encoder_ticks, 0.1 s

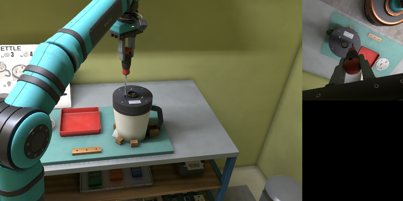R joints 56 0 74 0 105 -71, 376 -474 395, 0 0 -100, -24 97 0, 31. Base. Camera -412 10 811, 67 -51 -54, -57 -82 7
2689,2053,2895,2046,3242,1246,31,0,0,2048

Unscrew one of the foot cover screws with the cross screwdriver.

2689,2054,2897,2047,3239,853,22,0,0,2048
